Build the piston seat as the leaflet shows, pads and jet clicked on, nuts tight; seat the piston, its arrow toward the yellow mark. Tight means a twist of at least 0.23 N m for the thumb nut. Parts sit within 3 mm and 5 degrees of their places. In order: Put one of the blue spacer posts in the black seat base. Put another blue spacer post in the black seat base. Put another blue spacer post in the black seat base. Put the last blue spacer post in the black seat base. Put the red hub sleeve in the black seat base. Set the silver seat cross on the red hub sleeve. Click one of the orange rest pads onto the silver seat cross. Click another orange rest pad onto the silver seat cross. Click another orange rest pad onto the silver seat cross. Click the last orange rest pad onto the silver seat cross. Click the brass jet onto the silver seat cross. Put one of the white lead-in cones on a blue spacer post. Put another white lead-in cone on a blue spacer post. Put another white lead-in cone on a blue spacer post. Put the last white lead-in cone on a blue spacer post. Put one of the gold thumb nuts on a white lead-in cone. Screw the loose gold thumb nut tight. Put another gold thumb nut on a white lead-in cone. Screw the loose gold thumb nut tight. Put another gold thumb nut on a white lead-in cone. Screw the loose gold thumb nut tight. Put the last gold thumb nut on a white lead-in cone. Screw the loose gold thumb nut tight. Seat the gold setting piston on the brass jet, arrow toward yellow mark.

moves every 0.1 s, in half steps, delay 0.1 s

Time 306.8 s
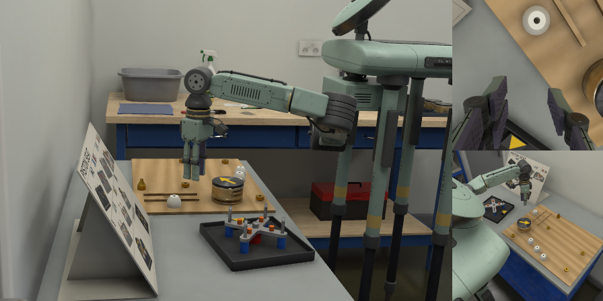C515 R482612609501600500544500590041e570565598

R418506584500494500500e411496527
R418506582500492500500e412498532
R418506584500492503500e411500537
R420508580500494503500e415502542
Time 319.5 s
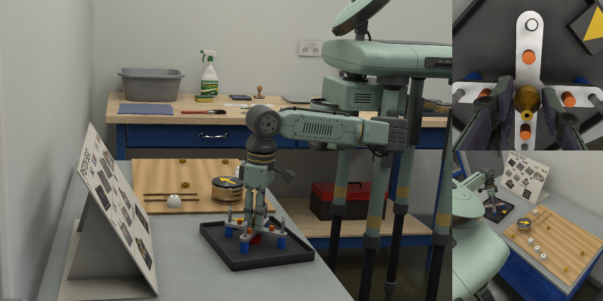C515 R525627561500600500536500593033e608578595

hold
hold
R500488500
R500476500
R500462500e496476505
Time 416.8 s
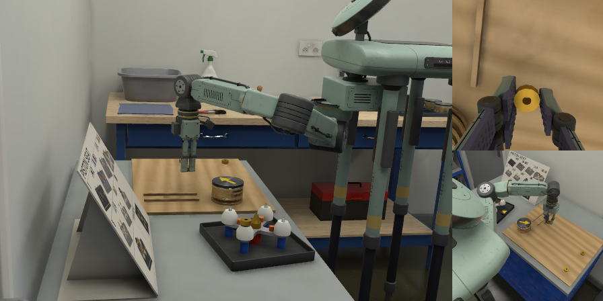C515 R475619658500600500462500593023e548567605

R510458470500488500500
R508478474499478498500
R508490477499468498500
R508492474500462500500
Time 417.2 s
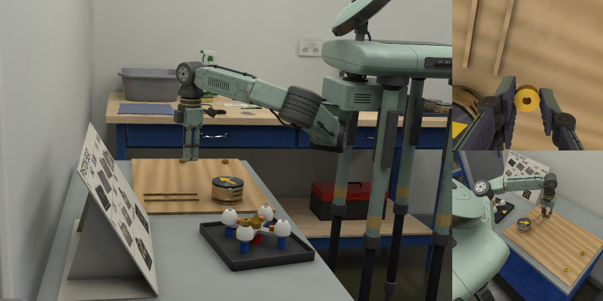C515 R477613652500600500450500587023e553564604

R513494466500460500500e531484492
R517494458500462500500e535488490
R518496453500462500500e531512482
R516496451500460500500e529524479
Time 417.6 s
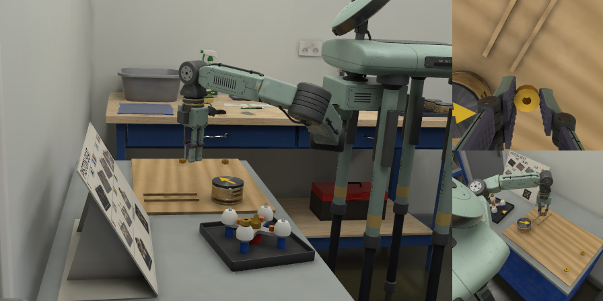C515 R480611646500600500431500572023e558562603

R516496451500460500500e531514485
R518496450499460498500e536496491
R518496453500462500500e537492493
R518496453500462500500e535490494
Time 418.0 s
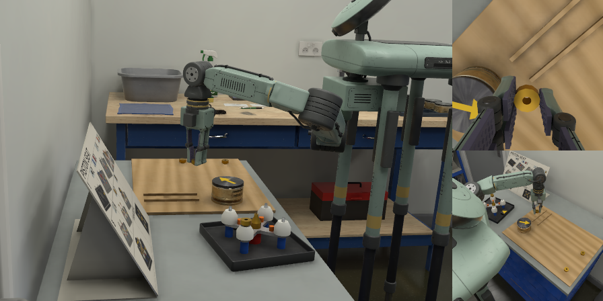C515 R484611636500600500413500549023e564565600

R518496453500462500500
R518496450499460498500
R518496450499460498500
R518496453500460500500
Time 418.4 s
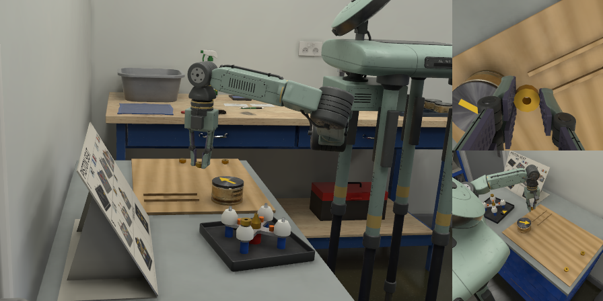C515 R487610626500600500403500523023e572563599

R518496453500462500500e532490499
R518496450500462500500e531488502
R518496450500460500500e528498497
R518496453500460500500e522520489
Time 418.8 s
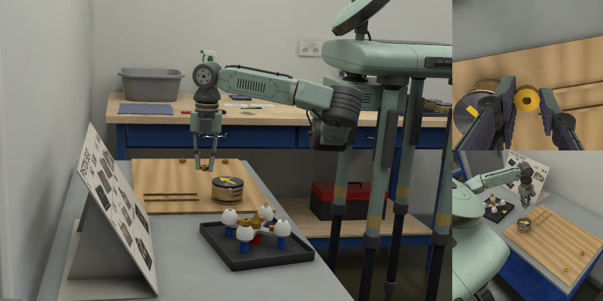C515 R491609616500600500400500496023e578561599

R518496453500462500500e517520490
R516496451499462498500
R518496453499460498500
R518496450497460500500
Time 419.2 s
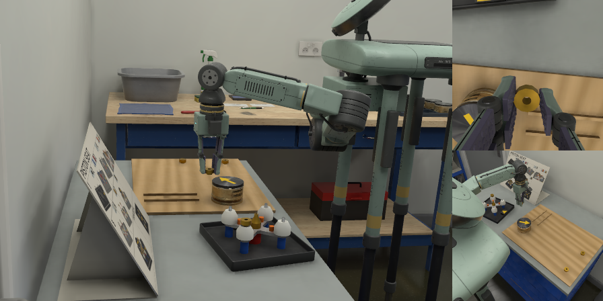C515 R495608605500600500406501465023e583564597

R519496451498462501500
R518494453500462500500
R516496451500460500500e518490504
R516496451500460500500e516488505
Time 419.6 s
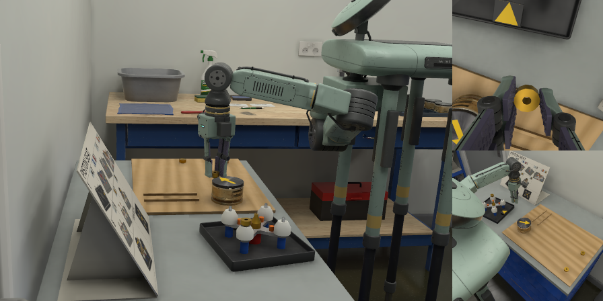C515 R499607595500600500420500440023e588563598

R519496451498462501500e516498501
R518496453498462501500e511520492
R518496453500462500500e509520491
R516496451500462500500
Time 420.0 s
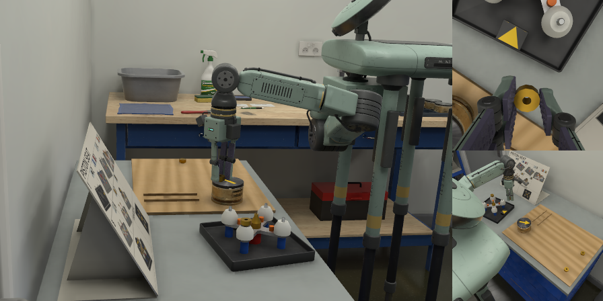C515 R502607586500600500437500423023e590564597

R518496453499460498500
R519496451499460498500
R518496453500462500500
R518496453500462500500
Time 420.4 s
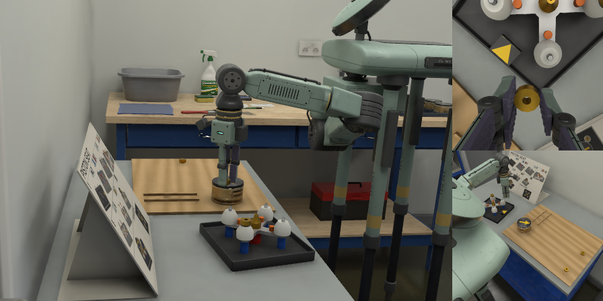C515 R506606576500600500461500408023e591564597

R515496457500464500500
R513496463497470500500e502490503
R508498477497482500500e504490505
hold
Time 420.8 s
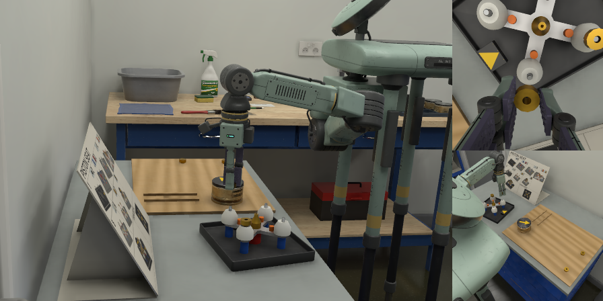C515 R509605567500600500484500401023e592563597

hold
hold
R500514500
R500530500
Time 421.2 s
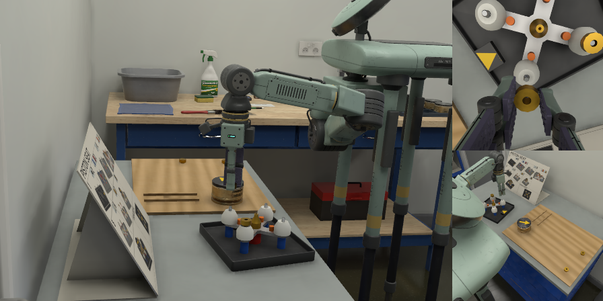C515 R509605567500600499484499401023e592563598

R500544500
R498548501501500502500
R500542500
R501528502
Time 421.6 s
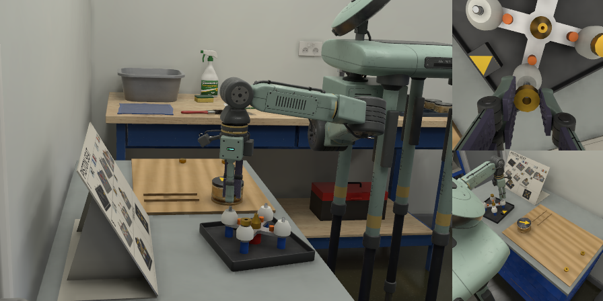C515 R509614567500600500484500401023e594567596

R501518502
R500514500
R500510500e497498500
R500504500
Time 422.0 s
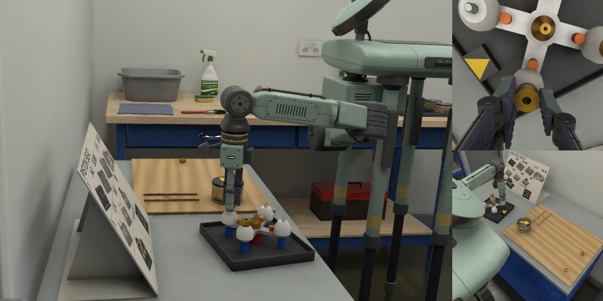C515 R509618567500600500484500401023e595569595

hold
hold
R500502500500516500500
R500502500500538500500
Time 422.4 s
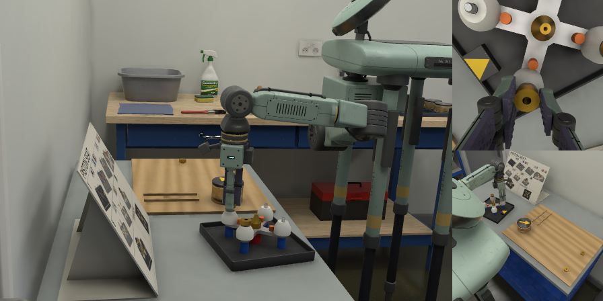C515 R509618567500600500484500401023e595569595

R500502500500572500500e496512495
R499502498500600500500
R498502501500614500500e495520494
R498502501500618500500
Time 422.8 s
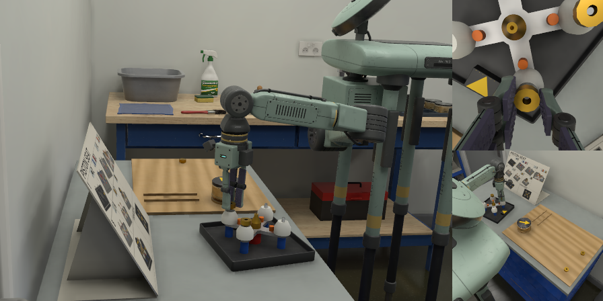C515 R509618567500600500435500424023e594571595

R498502501500618500500e495520494
R498502501500618500500
R498502501500618500500e496516495
R498502501500616500500
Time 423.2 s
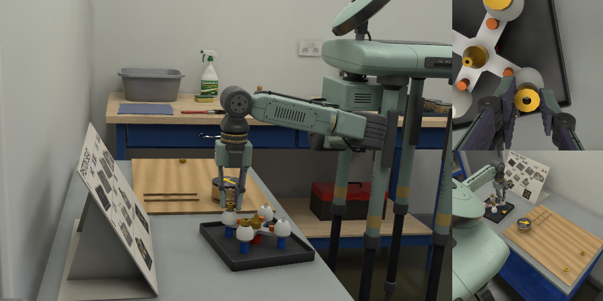C515 R509618568500600500400500497023e594576593

R498502501500618500500e499508498
R498502501500618500500e502490503
R498502501500616500500e502490503
R498502501500616500500
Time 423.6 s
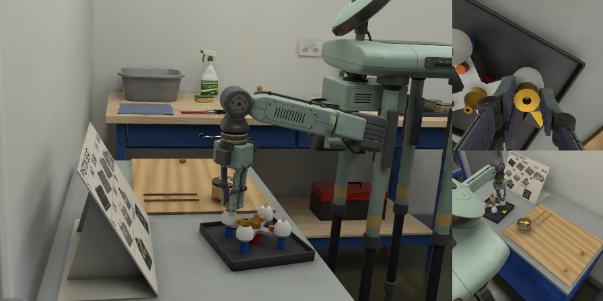C515 R509618568500600500438500578023e594576593

R498502501500618500500e500512497
R498502501500620500500e504492502
R498502501500618500500e505488504
R500502500501618502500
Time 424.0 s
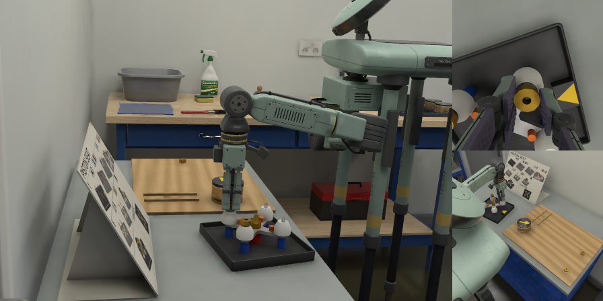C515 R509618568500600500506500600023e594577593

R500502500501616502500e500514497
R500502500500620500500e500500500
R500502500500620500500e502486503
R500502500500618500500
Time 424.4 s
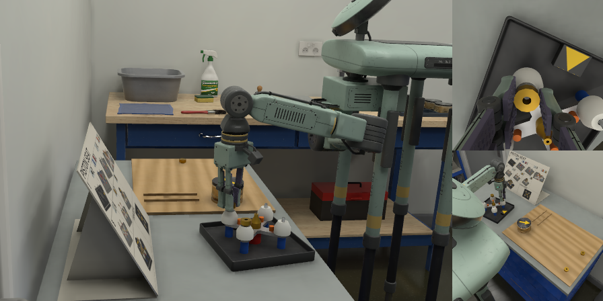C515 R510618568500600500584500555023e594576593

R500502500500618500500e500512497
R500502500500618500500e499508498
R500502500500616500500e502488503
R500502500501616502500e504492502
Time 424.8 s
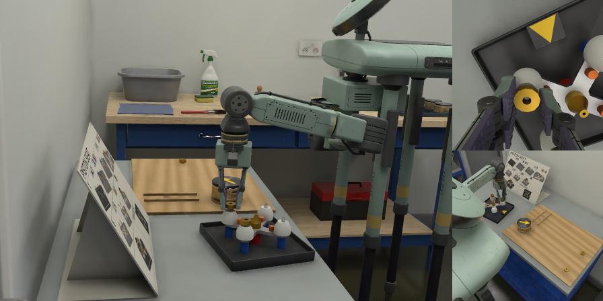C515 R510618568500600500597500475023e594577593

R500502500500618500500
R500502500500614500500e498514497
R500502500500588500500
R500502500500560500500
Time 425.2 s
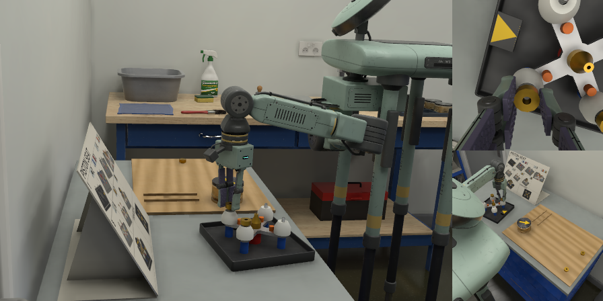C515 R510618567500600500559500419023e594578593

R500502500502530499500
hold
hold
hold
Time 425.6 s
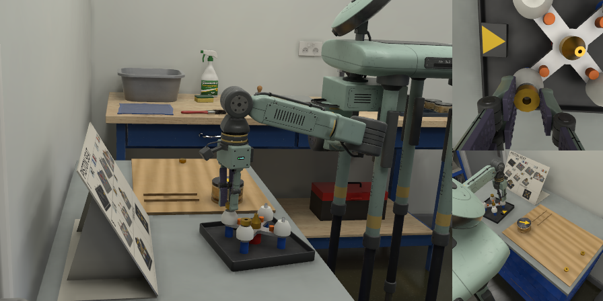C515 R509618567500600500542500409023e593579593

R500502500500482500514
R498502501500462500507e501492502
R498502501500430500500
R500500500500406500500e502484503
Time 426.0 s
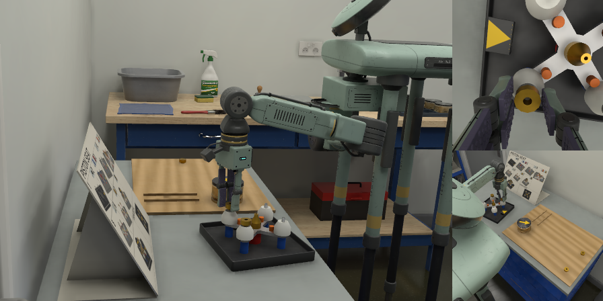C515 R509618568500600500563500422031e593578593

R503500500500390500500
R500498500500388500500e504482505
R500500500500388500500e502480506
R500500500500386500500
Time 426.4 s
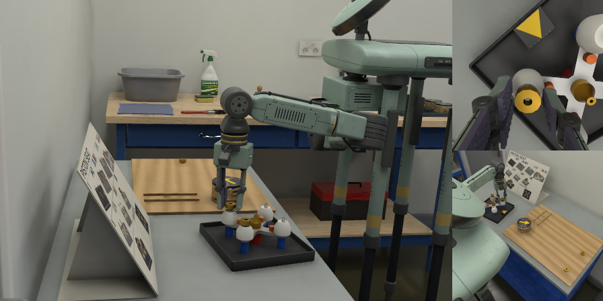C515 R509618568500600500599500489031e594574594

R501500502500386500500e502478506
R500498500500390500500
R500498500500390500500e503476508
R500500500500388500500
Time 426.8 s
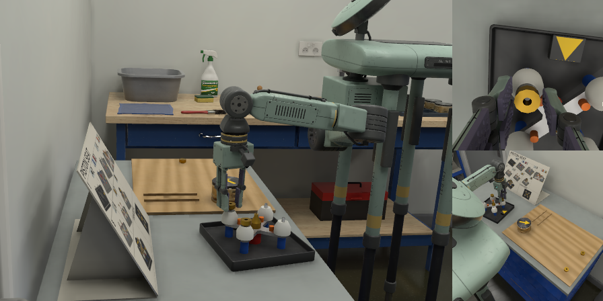C515 R509618568500600500578500563031e594570595

R500500500500388500500e501476509
R500500500500390500500
R500498500500386500500
R498500501500390500500e500500500
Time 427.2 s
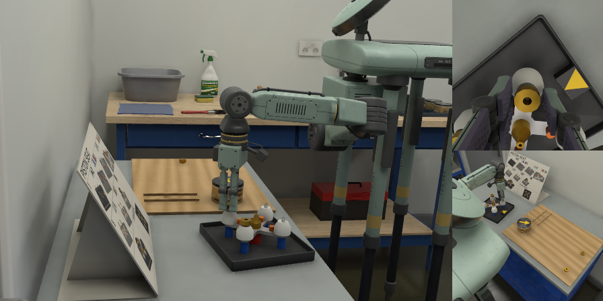C515 R509618568500600500509500600031e594566596

R500500500500390500500
R500500500500388500500
R499500498500386500500e501498502
R497500500500390500500
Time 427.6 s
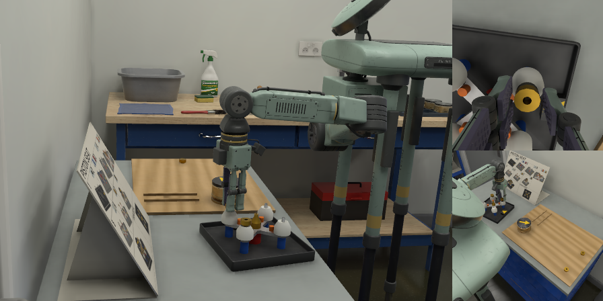C515 R509618568500600500435500576031e594566596

R498500501500390500500
R500498500500390500500e500506497
R502498499500386500500
R499502498500390500500
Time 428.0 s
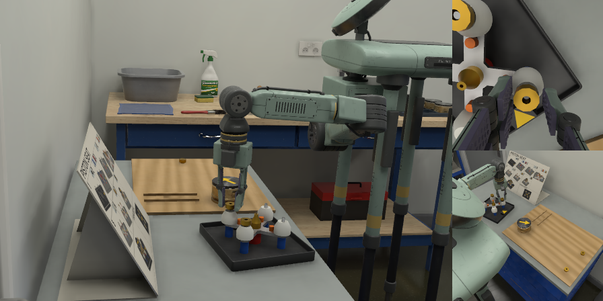C515 R509618568500600500402500518031e594566596

R500500500500390500500e500500500
R500500500500390500500
R502500499500386500500
R502500499500388500500e502504499
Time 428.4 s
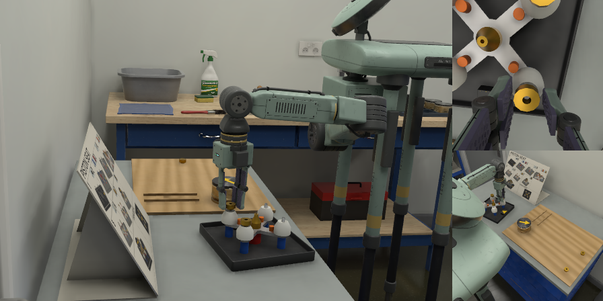C515 R509618567500600500423500436031e594565597

R500498500500386500500
R500500500500392500500
R500500500500414500500
R500500500500446500487
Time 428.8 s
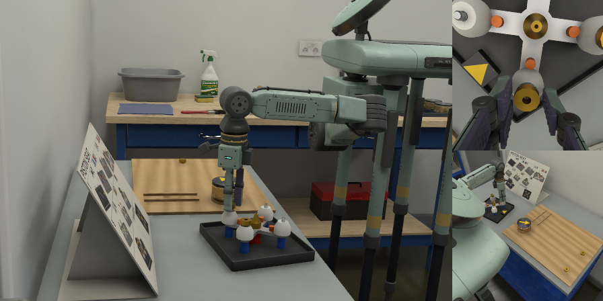C515 R509618567500600500480500402031e594565597

R500500500500490500500
R500500500500528500500e500500500
R500500500500566500500
R500500500500594500500
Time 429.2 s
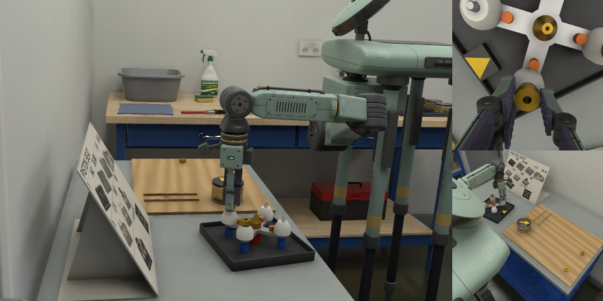C515 R509618568500600500481500402024e594565597

R498500501500610500500e499522491
R498500501500612500500
R498500501500614500500e498518494
R500500500501612502500
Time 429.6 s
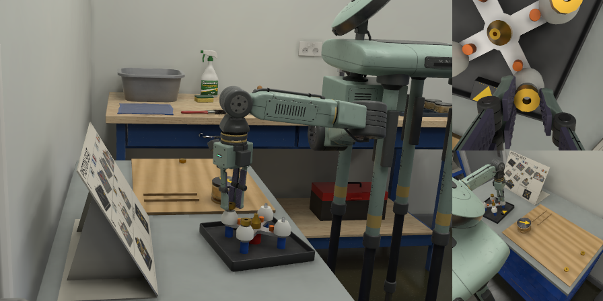C515 R509618568501600500413500450024e594570595

R500500500501614502500e501520494
R500500500500610500500
R500500500500612500500e499516496
R500500500500612500500
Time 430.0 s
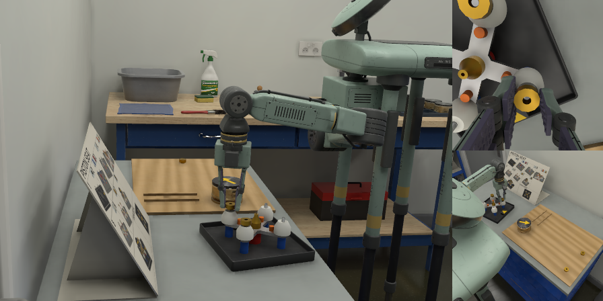C515 R509618568500600500402500517024e594573594

R500500500500614500500e499518496
R500500500500614500500
R500500500500614500500e500514497
R500500500501614502500e505488504
